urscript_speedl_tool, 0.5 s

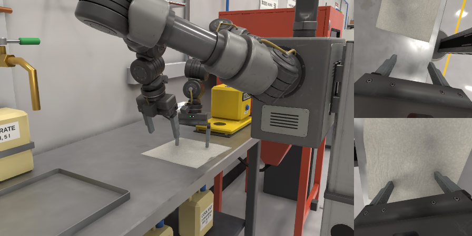R 58 386 1161, -3 98 -17, -98 0 21, 107. L -41 264 915, 18 94 29, 85 0 -53, 82. Camera 405, 0 24 97, 100 0 0

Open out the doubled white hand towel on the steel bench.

speedl(in_tool([0.064, -0.068, -0.037, -0.08, 0.15, 0.34]), a=5) # right
rq_move(46) # right
speedl(in_tool([0.110, 0.051, 0.119, -0.02, 0.00, 0.05]), a=5) # left
rq_move(65) # left
